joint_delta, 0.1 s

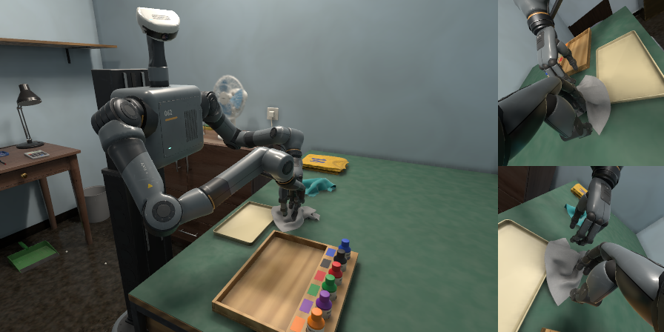R joints 36 22 -47 107 50 -73 -11, 488 82 72, 1 -1 -100, 23 97 -1, 40, tips 16 19 124, 26 75 124, 6 75 125, -13 40 66. L joints 0 50 -9 127 72 -75 -32, 450 214 70, 0 0 -100, -39 92 0, 40, tips 17 -19 123, 26 -75 124, 6 -75 125, -13 -40 67. Torso joints 630. Base. Camera 729 -789 536, -39 86 -33, 91 41 0

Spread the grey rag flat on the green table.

R500507487471558518396499t500500500i500500501m500500500r500500500 L509493468471512506435501t500500500i500500500m500500500r500500499 B500500500
